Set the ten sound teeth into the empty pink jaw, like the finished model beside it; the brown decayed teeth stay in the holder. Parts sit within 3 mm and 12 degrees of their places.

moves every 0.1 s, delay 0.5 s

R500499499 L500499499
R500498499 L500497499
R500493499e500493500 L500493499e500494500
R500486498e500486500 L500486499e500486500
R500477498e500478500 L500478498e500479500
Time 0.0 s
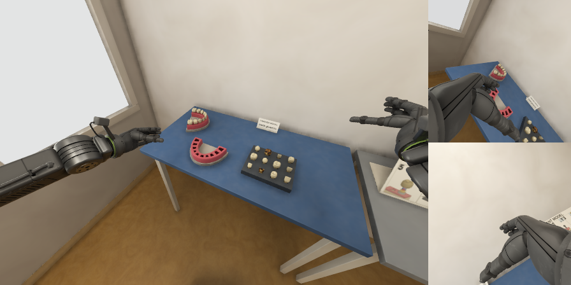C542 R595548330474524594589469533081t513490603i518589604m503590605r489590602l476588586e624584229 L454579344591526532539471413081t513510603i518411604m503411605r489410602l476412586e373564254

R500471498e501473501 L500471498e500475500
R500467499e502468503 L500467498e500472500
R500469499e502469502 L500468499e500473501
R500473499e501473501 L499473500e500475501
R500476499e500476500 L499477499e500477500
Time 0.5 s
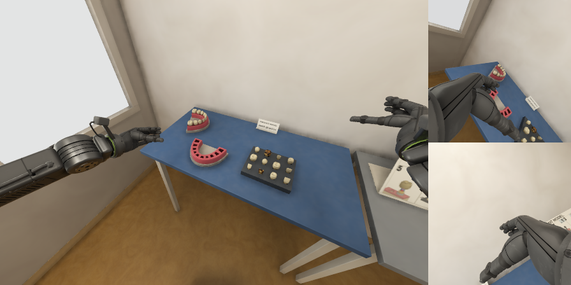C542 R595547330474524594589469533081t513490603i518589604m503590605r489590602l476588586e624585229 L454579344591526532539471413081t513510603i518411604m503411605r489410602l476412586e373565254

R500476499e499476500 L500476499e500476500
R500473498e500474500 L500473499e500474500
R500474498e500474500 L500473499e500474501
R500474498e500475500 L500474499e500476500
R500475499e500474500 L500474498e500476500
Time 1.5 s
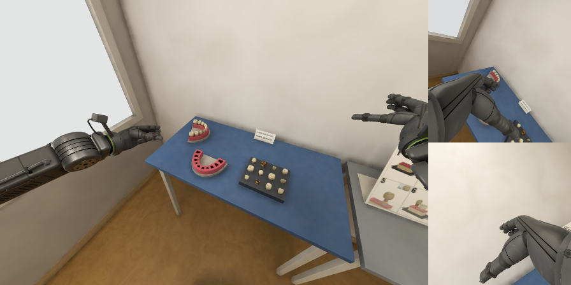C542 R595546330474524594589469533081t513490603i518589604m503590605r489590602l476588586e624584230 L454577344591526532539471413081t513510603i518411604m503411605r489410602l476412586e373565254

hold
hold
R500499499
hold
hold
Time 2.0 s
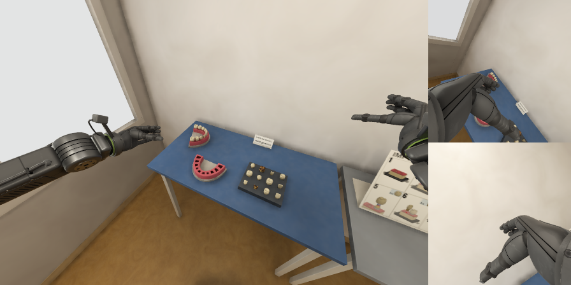C542 R595546330474524594589469533081t513490603i518589604m503590605r489590602l476588586e624584230 L454578344591526532539471413081t513510603i518411604m503411605r489410602l476412586e373565254

hold
hold
B504506500
B512516500
B522529500
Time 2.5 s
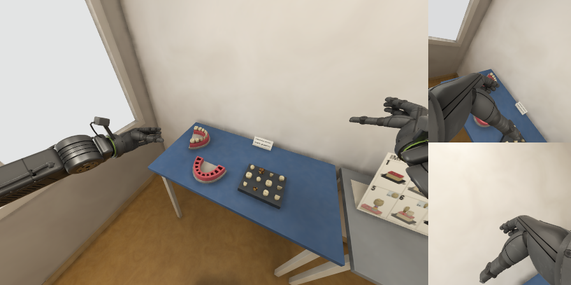C542 R595548330474524594589469533081t513490603i518589604m503590605r489590602l476588586e624584229 L454579345591526532539471413081t513510603i518411604m503411605r489410602l476412586e373564254

B529539501
B534546501
B536549501
B535547500
B530541500
B524531500
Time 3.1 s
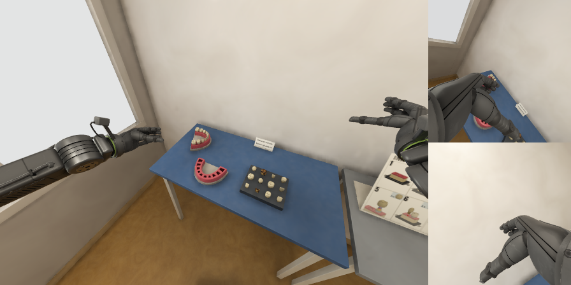C542 R594548330474523594589469533081t513490603i518589604m503590605r489590602l476588586e621584232 L453578345591526533539472413081t513510603i518411604m503411605r489410602l476412586e370565257

B515520500
L505497495
hold
hold
hold
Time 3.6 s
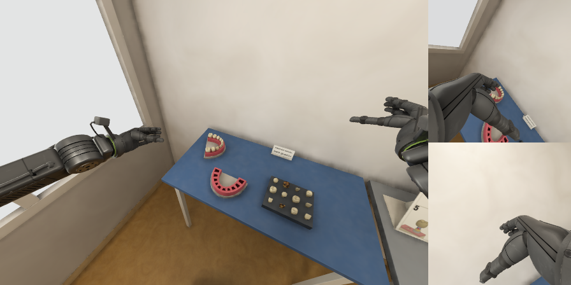C543 R595547329474524594589468533081t513490603i518589604m503590605r489590602l476588586e625584228 L454579344591525532539470413081t513510603i518411604m503411605r489410602l476412586e374564253

hold
hold
hold
hold
hold
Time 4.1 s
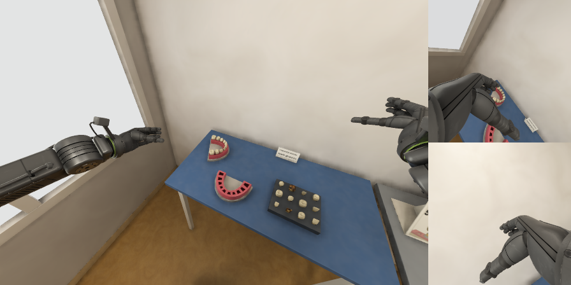C542 R595548329474524594589469533081t513490603i518589604m503590605r489590602l476588586e623585229 L454578344591526532539471413081t513510603i518411604m503411605r489410602l476412586e372564254

hold
hold
hold
hold
Rm500498500
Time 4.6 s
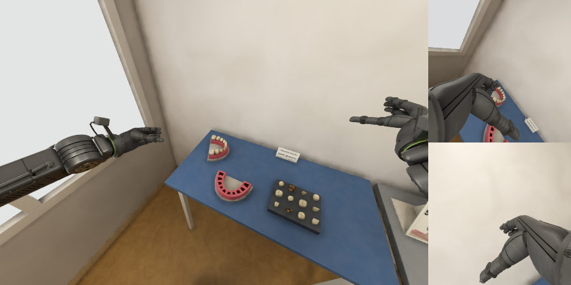C542 R595548330474524594589468533081t513490603i518589604m503590605r489590602l476588586e624584229 L454579344591526532539471413081t513510603i518411604m503411605r489410602l476412586e373564254

Ri498500500m500483498r500489501l500497502
Ri496500500m500460486r500467495l501480506
Ri496500500m501453466r501449473l505453495
Ri497500500m502467462r502458459l506449470
Rm501487473r502480461l504469461
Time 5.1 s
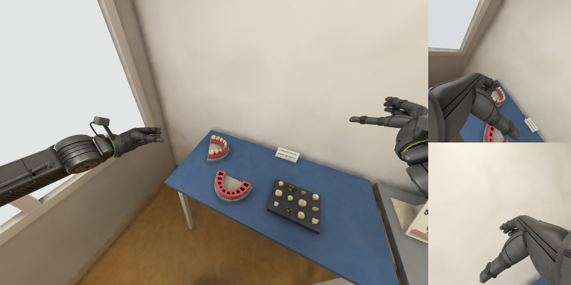C542 R595548330474524594589469533081t513490603i518589604m503590605r489590602l476588586e624584229 L454579344591526532539471413081t513510603i518411604m503411605r489410602l476412586e373564254

Rr501495482l501492473
Rm500500496l500500490
Rr500500498
R500501499r500500498l501500498
R500504501498500500500r500500498
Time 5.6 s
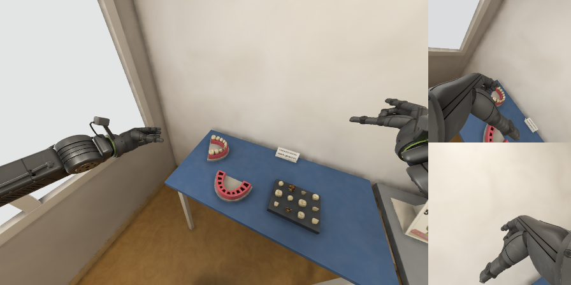C542 R595548330474524594589469533062t513490603i514589604m504539574r491538578l481540580e624584229 L454579344591526532539471413081t513510603i518411604m503411605r489410602l476412586e373564254

R500511505496499501500r500500498e499503503
R499519509493499502500l500500499e498505507
R497528514490498503500e497509510
R495537518487497503500e496509513
R491546521484495503500l500501499e495510515
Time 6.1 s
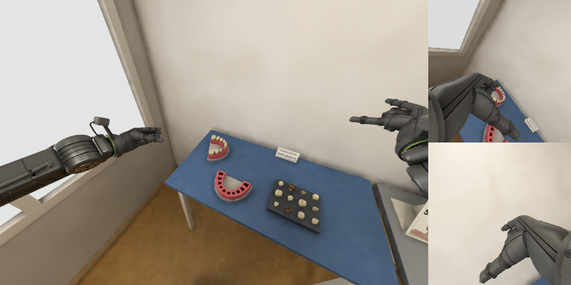C542 R595548330474524594589469533061t513489603i513589604m505537563r492533558l482532552e624584229 L454579344591526532539471413081t513510603i518411604m503411605r489410602l476412586e373564254

R486554523482494502500e494511518
R479561524479492502500e493511522
R473568524477490501500
R465573523474487500500e490510530
R458577519473485497500e489508533
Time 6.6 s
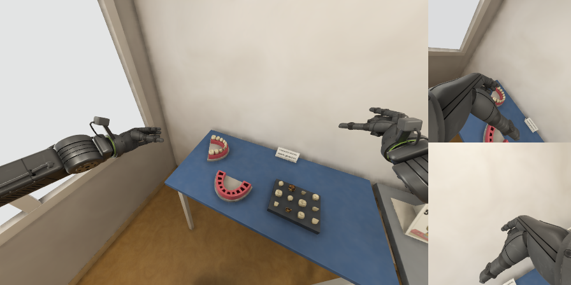C542 R594557335471533590589475538061t513489603i513589604m505537562r492533556l482532551e623586232 L454579344591526532539471413081t513510603i518411604m503411605r489410602l476412586e373564254

R452579515472483495500e488505536
R449581509471481492500e487503538
R448581502471479490500e486499540
R451579496471477487500e486496541
R458576490472477484500e485492541
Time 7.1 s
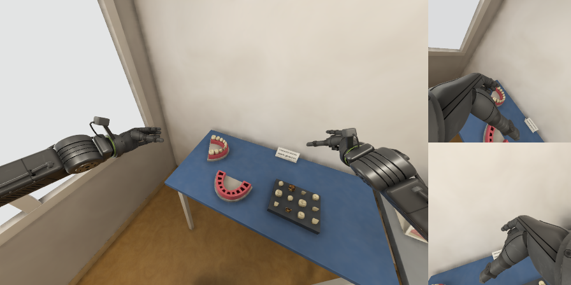C542 R586581344462555575585489551061t513489603i513589604m505537562r492533556l482533550e619592242 L454579344591526532539471413081t513510603i518411604m503411605r489410602l476412586e373564254

R469572485472477481500e485488541
R482566481474478478500e485483540
R497560480475479476500e486480538
R512552480477481474500e486477536
R526543482478483473500e486475533
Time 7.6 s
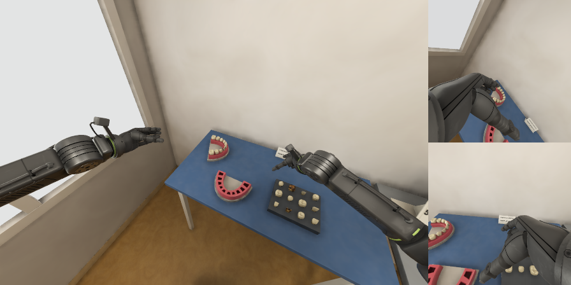C542 R563620347455584529566509575061t513489603i513589604m505537562r492533556l482533550e614593257 L454579344591526532539471413081t513510603i518411604m503411605r489410602l476412586e373564254

R539533486480485472500e487472530
R549523489482488472500e488470527
R556513493485490473500e489473523
R559504496487493474500e491474518
R559496498489495476500e492474515
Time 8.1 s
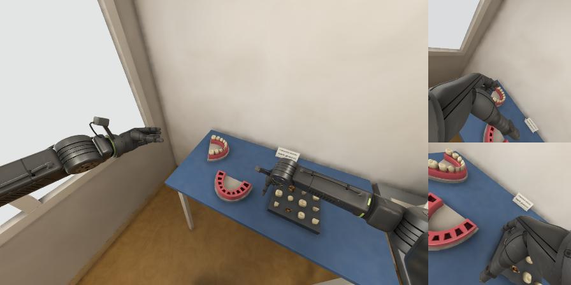C542 R557649339483597483545523586061t513489603i513589604m505537562r492533556l482533550e608586274 L454579344591526532539471413081t513510603i518411604m503411605r489410602l476412586e373564254

R555491499490497479500e491476515
R550487500492498481500e493478511
R542486501494499485500e494483509
R533487500496499488500e495488507
R523490500497500492500e496493505
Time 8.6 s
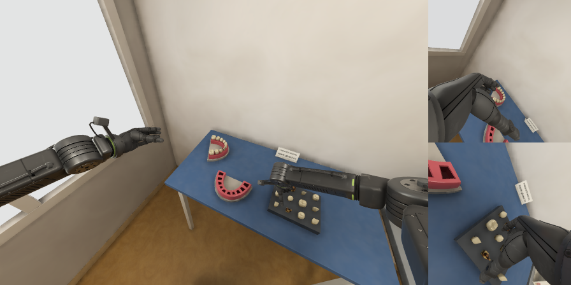C542 R578659334527587459540528587061t513489603i513589604m505537562r492533556l482533550e603574284 L454579344591526532539471413081t513510603i518411604m503411605r489410602l476412586e373564254

R513494499499500495500e498496502
Re497499503
hold
hold
hold
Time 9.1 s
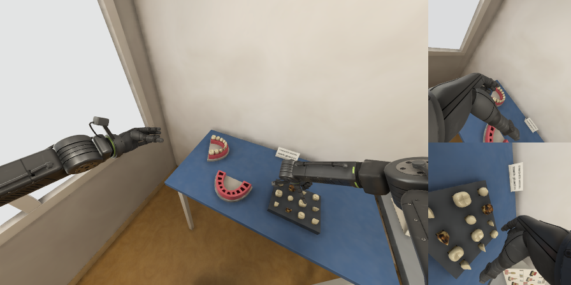C542 R600653335549572451545527585061t513489603i513589604m505537562r492533556l482533550e601565288 L454579344591526532539471413081t513510603i518411604m503411605r489410602l476412586e373564254

hold
hold
hold
R500499498
hold
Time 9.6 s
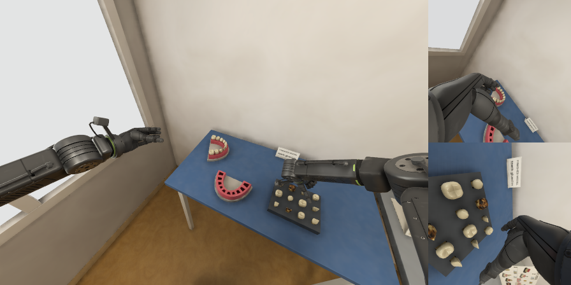C542 R603652335552570451546526585061t513489603i513589604m505537562r492533556l482533550e600564289 L454579344591526532539471413081t513510603i518411604m503411605r489410602l476412586e373564253

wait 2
R501502498t500503501i500498501
R502505499t500508501i500492501
R503511499t500511501i500489501
R503517499499500500500t500511500i500489500
R503523499t500503501i500498500r500501499
R503526499t500501500i500503499r500501500
R503526499i500501500
R502524499t500506500i500495500m500500499r500500499
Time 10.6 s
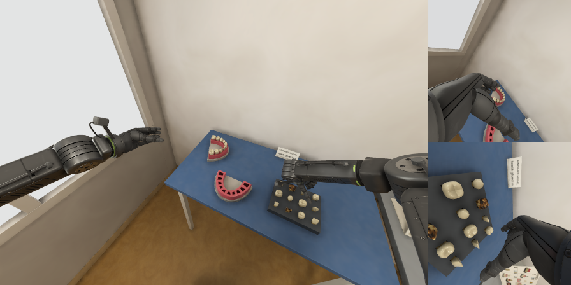C542 R603653334552570451546526585056t513493604i513586605m505537562r492533556l482533550e600564289 L454579344591526532539471413081t513510603i518411604m503411605r489410602l476412586e373564254

R502518499t500500499i500499500m501500500r500499500
R501512499t499500500i500499500
Rt500505500i500495500m500500499r500500499l500500499
Rt500501500i499500500m499500500r500501500l500499500
Rt500505500i500496500m500500499r500500499l500500499
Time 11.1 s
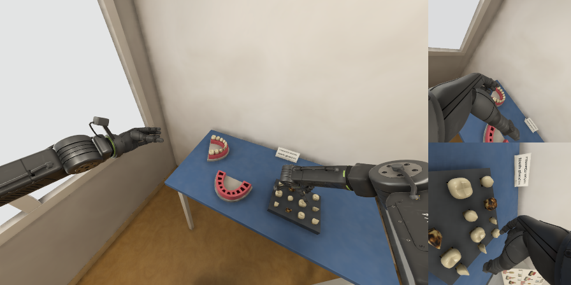C542 R604662335552569450546527585044t513501605i513578605m505537562r492534555l482533550e597571290 L454579344591526532539471413081t513510603i518411604m503411605r489410602l476412586e373564253

Rt500498500i500501500m500500501r500500501l500500501
hold
R501501499t500501500i500499500
R501506499500499500500t500503500i500497500
R500512499
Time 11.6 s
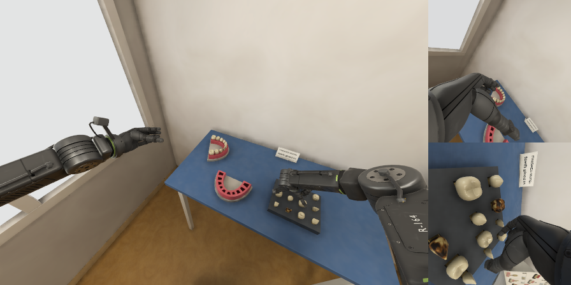C542 R605667335552569450546526585036t513506605i512573606m505537562r492534555l482533549e595575290 L454579344591526532539471413081t513510603i518411604m503411605r489410602l476412586e373564254

R500516499501499500500t500503500i500497500
R500516499t500503500i500497500
R500513499t500503500i500497500
R500508499t500504500i500496500
R500504499t500504500i500495500
Rt500504500i500495500e500506498
Rt500504500i500494500
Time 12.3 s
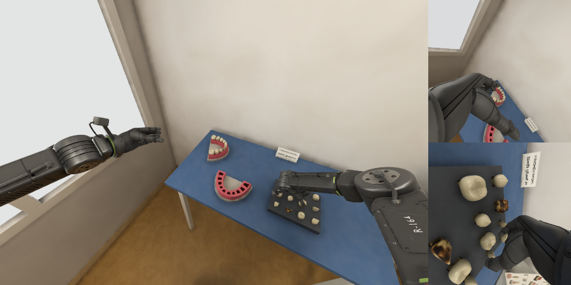C542 R605671335553569451545526585033t513508605i513570606m505537563r492534556l482533550e594577291 L454579344591526532539471413081t513510603i518411604m503411605r489410602l476412586e373564254

R501500499t500504500i500493500
Rt500504500i500493500
Rt500505500i500499500
Rt500501500i500497499
R500498498t500505499i501491498m500500499r500500499l500500499
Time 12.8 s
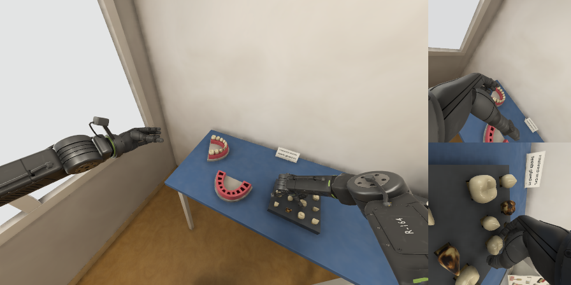C542 R605675335553569451545526585025t513513605i513564606m505537563r492534556l482533550e592580290 L454579344591526532539471413081t513510603i518411604m503411605r489410602l476412586e373564253

R500492499t501509498i502486497m500500497r500500497l501500498
R500484499
R500474499t500509498i501488497m500500497l501500498
R497466500500498500500i501489498m500500497r500500498l501500498
R491461502500495500500i501490498r500500498
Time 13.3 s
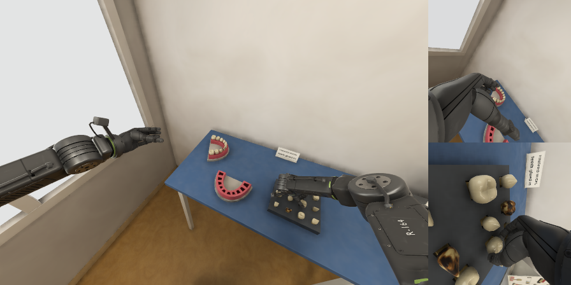C542 R605675335553569451545526585019t513517605i512561606m505537563r492534556l482533550e593581290 L454579344591526532539471413081t513510603i518411604m503411605r489410602l476412586e373564253

R482461506500490500500m500500497r500500498l500500498
R470466510500484500500e501477505
R461474514500480500500m500500498r500500498l500500498e493481510
R453483516500477500500m500500498r500500498
R450491517500476500500
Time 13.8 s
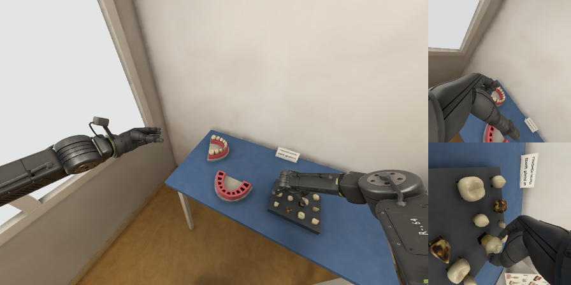C542 R604667335553570452545526586018t513517605i513558606m505537558r492534553l483533548e597576289 L454579344591526532539471413081t513510603i518411604m503411605r489410602l476412586e373564253

R449496517500476500500
R450499517500476500500m500501498r500501499l500501499
R450500517500476500500e476500514
R450500518500475500500e473499515
R450500518500475500500
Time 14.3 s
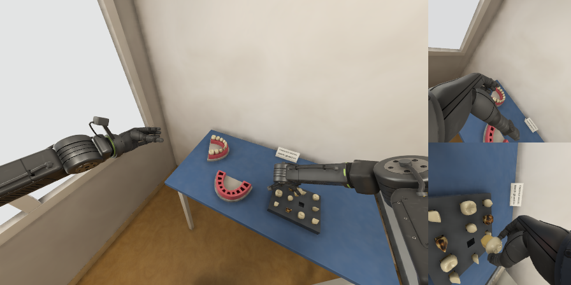C542 R592654340563570465524525594018t513517605i513558606m505537555r492533550l482533545e597566291 L454578344591526532539471413081t513510603i518411604m503411605r489410602l476412586e373564254

R451500517500475500500r499501499l500501499
R451500517500475501500e480509508
R451499517500476501500e482510506
R452499517500476501500
R452499518501475501500
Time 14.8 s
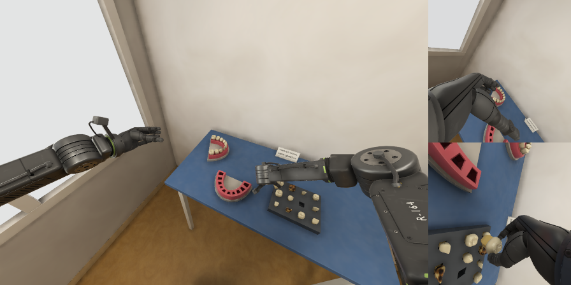C542 R570653349571569490489526596018t513517605i513558606m505538552r492534548l482534544e588566297 L454578344591526532539471413081t513510603i518411604m503411605r489410602l476412586e373564253

R452499518501475500500
R452499517501475500500
R452499518501475500500e473501507
R452499517500475501500e474505506
R454500517500475501500e478512503
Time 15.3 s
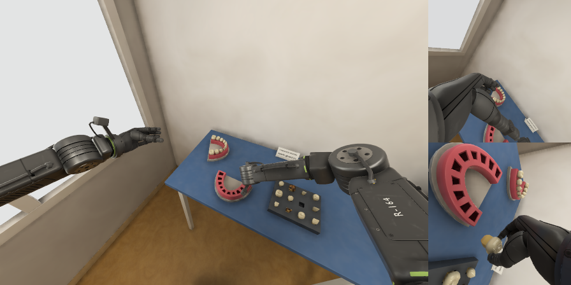C542 R549654358570569515456526586018t513517605i513558606m505538552r491535547l482535543e579569300 L454579344591526532539471413081t513510603i518411604m503411605r489410602l476412586e373564253

R456501516500476501500e483519499
R462502515501477501500e486520497
R469503513501479501500e487518497
R477504509501484501500e488513498
R485505506500489501500
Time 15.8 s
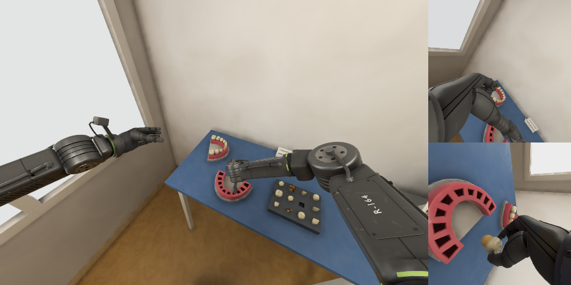C542 R527654367560569540427526564018t513517605i513558606m505538552r491535547l482535543e569570303 L454579344591526532539471413081t513510603i518411604m503411605r489410602l476412586e373564253

R492503503
hold
hold
hold
R502500498501500500500
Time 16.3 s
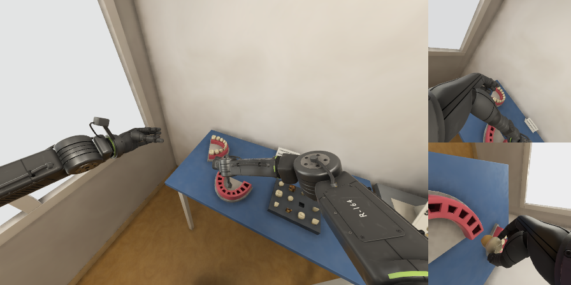C542 R510655374544569557411526537018t513517605i513558606m505538552r491535547l482535543e562577303 L454579344591526532539471413081t513510603i518411604m503411605r489410602l476412586e373564253

hold
R501503498500500499500
R501507499499500497500
R500513499498500495500
R500516499498500494500e483513497
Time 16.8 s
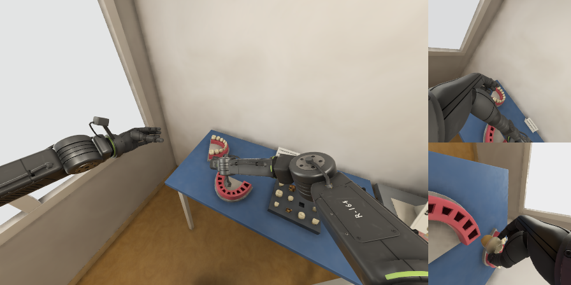C542 R508656375541570559409525533018t513517605i513558606m505538552r491535547l482535543e560578303 L454579344591526532539471413081t513510603i518411604m503411605r489410602l476412586e373564253

R501517499498500495500e485517495
R501518499
R501517499
R501515498
R501512498
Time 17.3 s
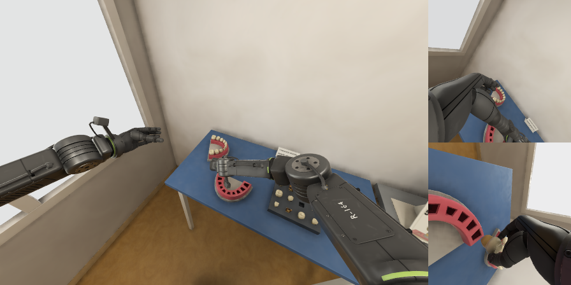C542 R508659375543569559410529532018t513517605i513558606m505538552r491535547l482535543e558579303 L454579344591526532539471413081t513510603i518411604m503411605r489410602l476412586e373564253

R501510498
R501508498
R501506498
hold
hold
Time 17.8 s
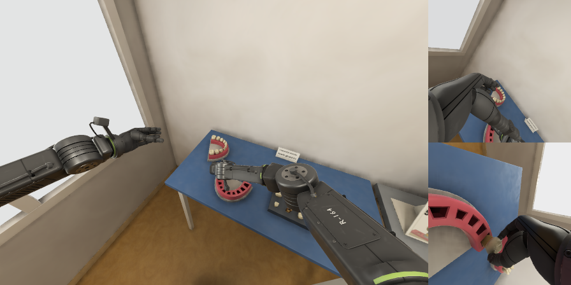C542 R508667375546568557411533532018t513517605i513558606m505538552r491535547l482535543e553586300 L454579344591526532539471413081t513510603i518411604m503411605r489410602l476412586e373564253

hold
hold
hold
hold
R502499498
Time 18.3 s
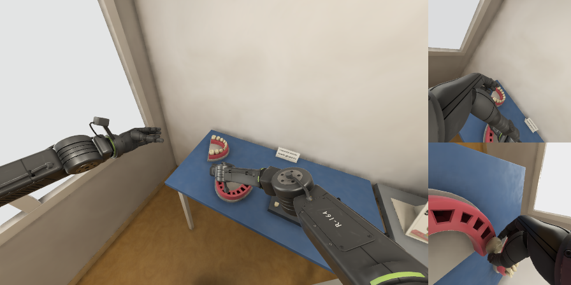C542 R508670375546568558411533532018t513517605i513558606m505538552r491535547l482535543e551588299 L454579344591526532539471413081t513510603i518411604m503411605r489410602l476412586e373564253

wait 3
R502496498t500505499i500495499
R501494498t500501500i500500501
R501493499t500499500i500501500
Rt500498500i501501500
Rt500497500i500501499
R501499498t500497500i500502500
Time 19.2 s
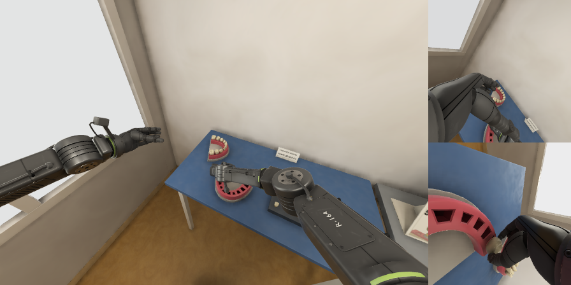C542 R508670375546568558411533532018t513517605i513558606m505538552r491535547l482535543e551588299 L454579344591526532539471413081t513510603i518411604m503411605r489410602l476412586e373564253

Rt500493500i500509499m500499504r500499502l500500502
Rt500495500m500498506r500499505l500499503
Rt500498500i500505500m500499507l501498503
R501498498i500501500m500500505l500499504
R502490498m500500504r500500502l500499503
